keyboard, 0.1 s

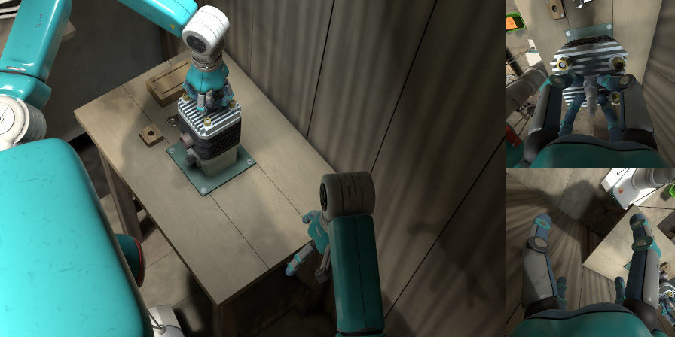R 170 1081 463, 0 100 0, -45 0 89, 126, tips 0 -73 123, 72 0 123, 0 72 123, -72 0 123. L -50 1160 841, 0 100 0, 27 0 96, 30, tips 0 22 123, 22 0 123, 0 -22 123, -22 0 123. Base. Camera 1399, 3 86 50, 100 -4 0

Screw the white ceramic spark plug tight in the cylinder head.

L> w1 q13 x1 thumb 0 -2 0 index -2 0 -1 ring 2 0 0
